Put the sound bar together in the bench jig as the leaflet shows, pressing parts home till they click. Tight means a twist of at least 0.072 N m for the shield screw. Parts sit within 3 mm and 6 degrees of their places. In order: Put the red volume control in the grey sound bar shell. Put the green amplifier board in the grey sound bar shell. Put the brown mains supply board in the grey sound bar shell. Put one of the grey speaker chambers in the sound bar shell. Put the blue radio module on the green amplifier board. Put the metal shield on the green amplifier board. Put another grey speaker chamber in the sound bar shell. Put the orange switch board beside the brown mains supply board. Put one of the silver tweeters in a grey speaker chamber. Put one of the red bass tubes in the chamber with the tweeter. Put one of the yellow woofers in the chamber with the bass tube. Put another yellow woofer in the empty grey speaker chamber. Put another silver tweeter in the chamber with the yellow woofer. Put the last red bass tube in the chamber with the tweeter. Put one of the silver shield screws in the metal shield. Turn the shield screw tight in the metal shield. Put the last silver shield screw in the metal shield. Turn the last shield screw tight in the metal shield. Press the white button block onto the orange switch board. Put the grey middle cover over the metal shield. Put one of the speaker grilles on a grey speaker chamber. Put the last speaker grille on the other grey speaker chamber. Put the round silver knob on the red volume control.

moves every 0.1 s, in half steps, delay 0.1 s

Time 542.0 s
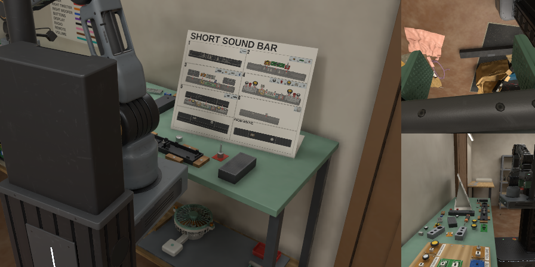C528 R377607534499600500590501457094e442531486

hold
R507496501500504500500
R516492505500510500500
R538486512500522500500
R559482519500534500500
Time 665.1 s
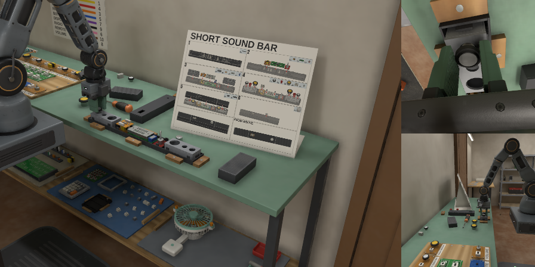C528 R410662603500600500559500581027e382539570

hold
hold
R500502500
R500504500
R500508500
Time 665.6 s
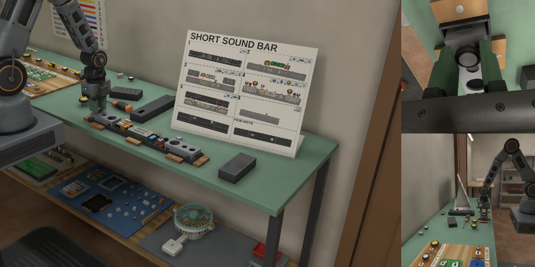C528 R410662603500600500559500581027e382539570

R500512500
R500516500
R500518500
R500522500
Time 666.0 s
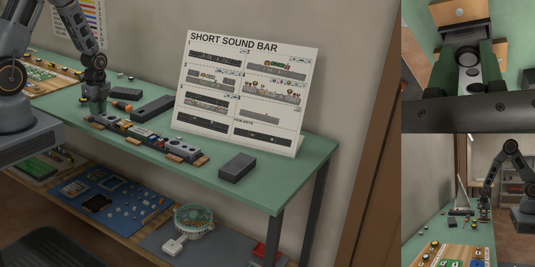C528 R410664603500600500559500581027e384540571

R500526500
R500526500
hold
R500518500
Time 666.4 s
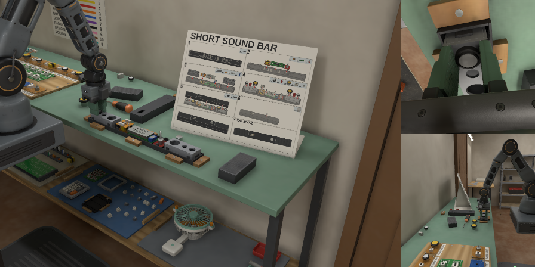C528 R410665603500600500559499581027e384540572

R500512500
R500504500
R500498500
R500494500
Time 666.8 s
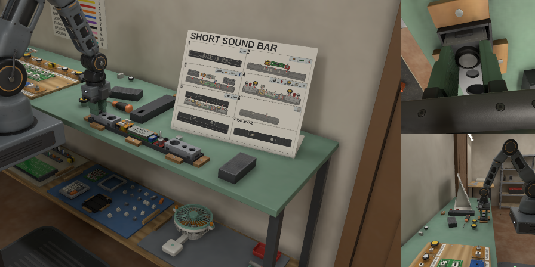C528 R410665603500600500559500581027e384540572

R500492500
hold
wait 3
R500502500
R500504500
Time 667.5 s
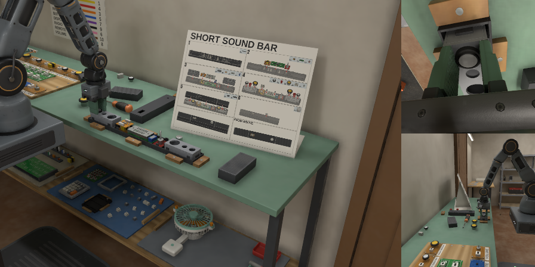C528 R410664603500600500559500581027e383539571

R500504500
R500504500
R500504500500500500510
R500502500500500500509
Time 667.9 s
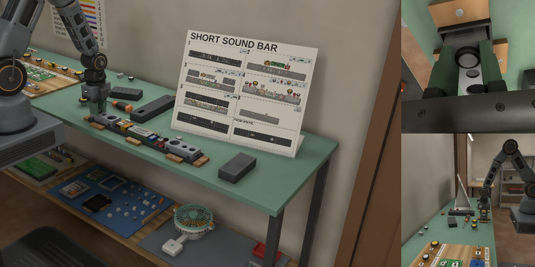C528 R410664603500600500559500581027e384540572

hold
hold
hold
hold
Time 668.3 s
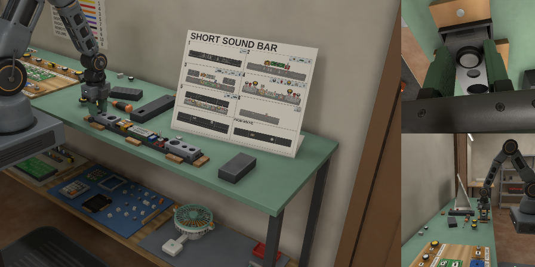C528 R410665603500600500559500581036e384540572

R501500502
R501496502
R500488500
R499480498
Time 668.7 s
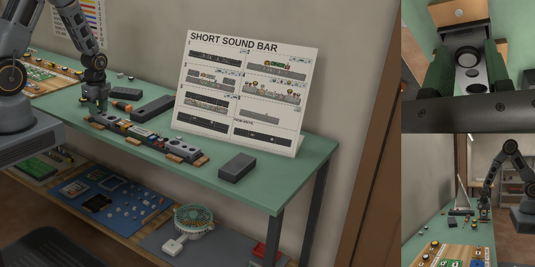C528 R410664603500600500559500581036e384540572

R500476500
R500478500
R500482500
hold
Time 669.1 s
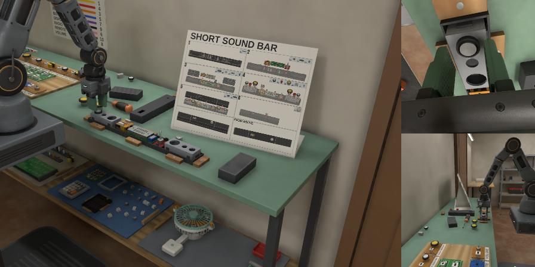C528 R410659603500600500559500581036e381538568

hold
hold
R512498506499498498500
R527496512499496498497
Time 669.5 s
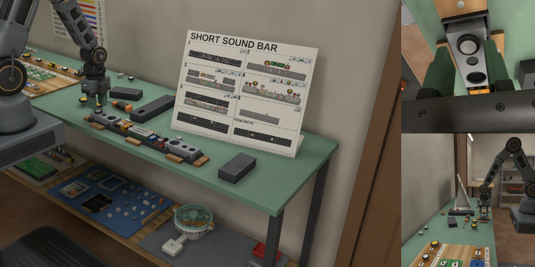C528 R410659603500600500559500581036e380537568

R547494521498492497500
R566492532495490494500
R584492541493488491500
R594494548493488488500
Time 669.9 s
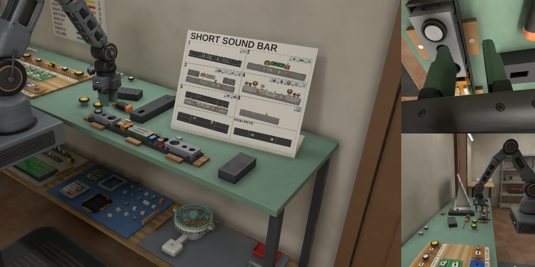C528 R419657607503600498555500584034e384539570

R600496551494490487500
R602496551494492487500
R604500550493494488500
R606504546492498486500
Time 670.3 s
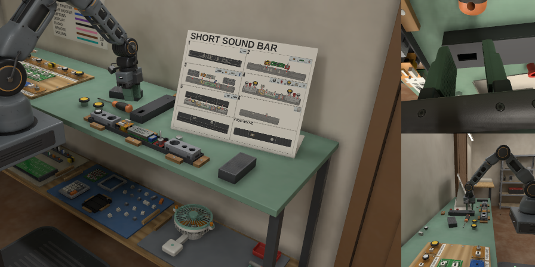C528 R443656619513599493547500588033e393547577

R606506541493502485500
R607508532493504485500
R609510518494508487500
R607512507494510487500
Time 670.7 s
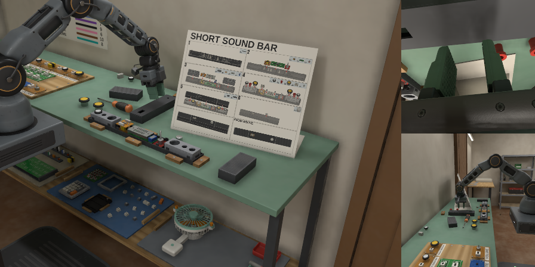C528 R466657627522597487549501587033e403561584

R597512494496512488500
R582510488495512491500
R558506487498510494500
R535504490499506496500
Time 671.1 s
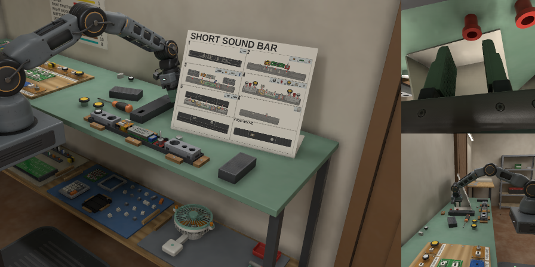C528 R483660626527595482556501583033e412575586

R518502493
R506502498499502498500
hold
hold
